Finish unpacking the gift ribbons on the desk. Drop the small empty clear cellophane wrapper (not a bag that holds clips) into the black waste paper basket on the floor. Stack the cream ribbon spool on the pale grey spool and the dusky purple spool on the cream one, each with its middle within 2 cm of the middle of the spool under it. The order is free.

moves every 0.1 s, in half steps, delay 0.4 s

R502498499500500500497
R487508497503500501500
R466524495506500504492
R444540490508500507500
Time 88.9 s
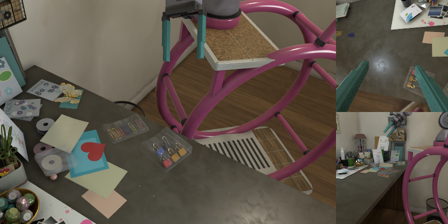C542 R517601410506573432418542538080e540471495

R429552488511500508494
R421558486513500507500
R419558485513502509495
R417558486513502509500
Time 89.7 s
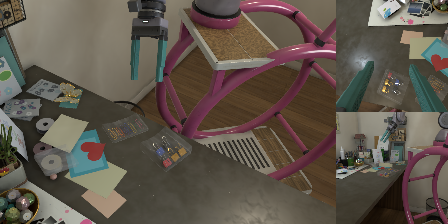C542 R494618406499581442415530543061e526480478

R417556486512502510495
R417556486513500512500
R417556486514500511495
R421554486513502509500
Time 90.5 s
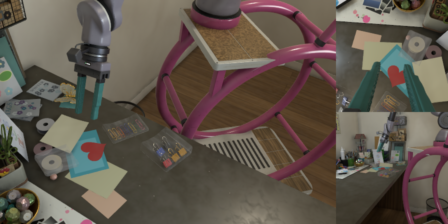C542 R456645399488590459412510547040e505502456

R474514497
R490506498501500502500
hold
hold
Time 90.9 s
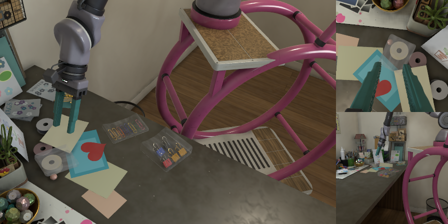C542 R442655397483592466412502548037e502515446

R501498502
hold
hold
R503496501
hold
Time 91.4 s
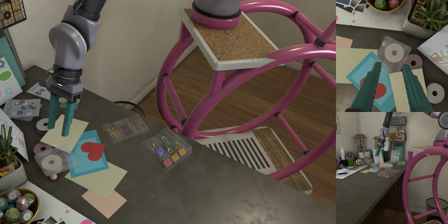C542 R439657396482593467412500548037e501519444

R503496501
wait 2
R495518494
R487538484
R484556477
R482562473
R484558477
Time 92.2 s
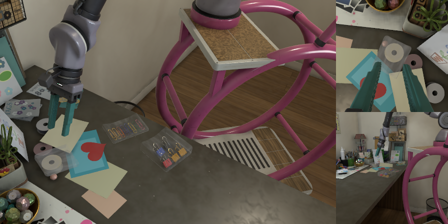C542 R440657396482593467412500548037e501518444

R489546483
R492538488
R495532494
R498522496
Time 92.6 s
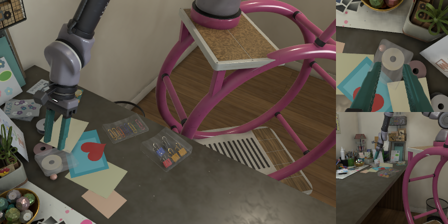C542 R436668392482593467412500548037e496530440

R499514498
R499506498500500500497
R503502501
hold
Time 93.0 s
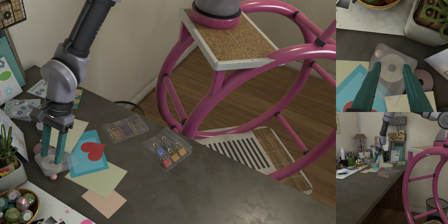C542 R434678389482593467412500548037e493539437

R503502501500500500490
R503502501500500500490
R503502501500500500490
R504502503500500500490
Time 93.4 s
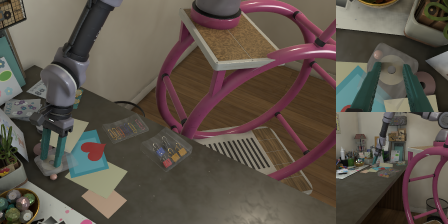C542 R433680388482593467412500548037e493541437

R504502503500500500491
R503502501500500500491
R503502501502500499497
hold
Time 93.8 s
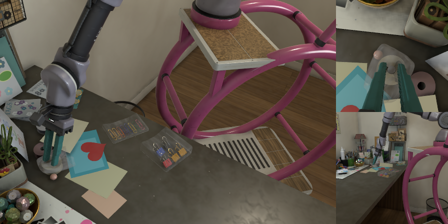C542 R433680388482593467412500548018e493541437

R504502503500500500504
hold
R502502504500500500495
hold
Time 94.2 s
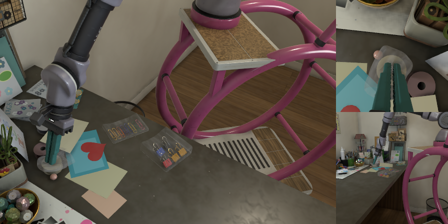C542 R433680388482593467412500548003e493541437

hold
hold
R503502501
hold
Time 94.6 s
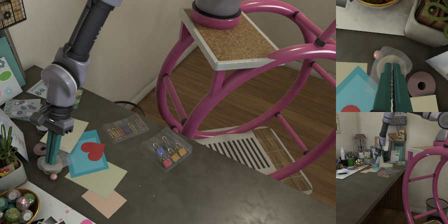C542 R433680388482593467412500548002e493541437

hold
hold
R506474508
R509448518
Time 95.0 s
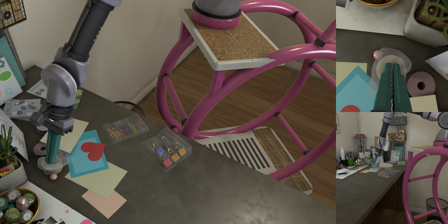C542 R433680388482593467412500548001e493541437

R510436547502506499500
R514446578501510497500e502430539
R516464599501512497500e479434557
R518484607504512498500e467448564
R518494612504512498500e478462549
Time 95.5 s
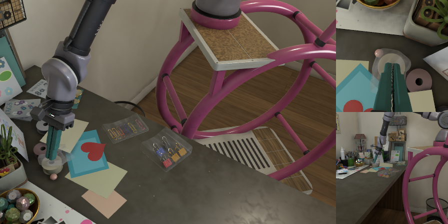C542 R434676389482593467412500548001e494536438

R518496612501512497500e500472522
R519494609501514497500
R519494609504514498500
R517494610504514498500
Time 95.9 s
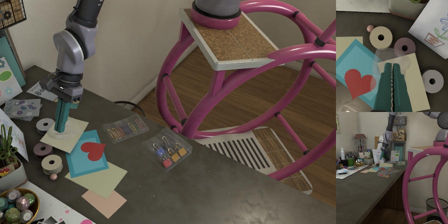C542 R437667410480593470417500555001e490522450

R517494610504512498500
R517494610502512499500
R517494610502514499500
R517494610504514498500
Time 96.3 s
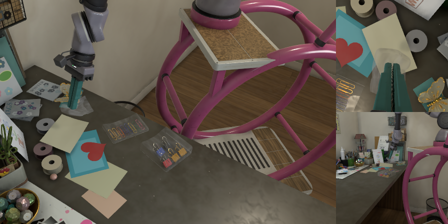C542 R440666434479594473423501563001e492516453

R517496610503514496500
R516500608501514497500
R516506608502514499500
R518514607504514498500
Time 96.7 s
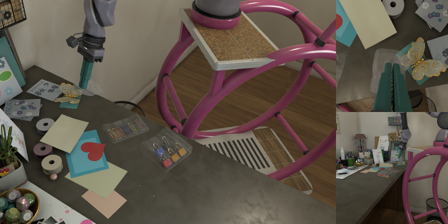C542 R444665458477594476429501571001e490515456

R517522606504514498500
R516532604504516498500
R517542601503516496500
R515550597501518497500
